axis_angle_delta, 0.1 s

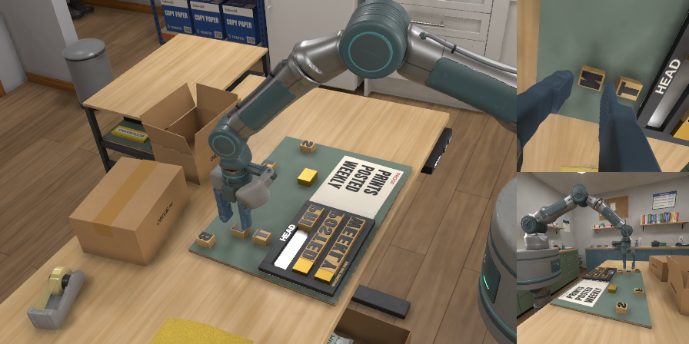R 698 -76 59, 0 0 -100, -95 30 0, 40. Base. Camera 362 856 982, 23 -75 -62, -97 -21 -10

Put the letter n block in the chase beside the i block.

position: -0.1 0.0 -0.6
base: 0.0 0.0 0.0
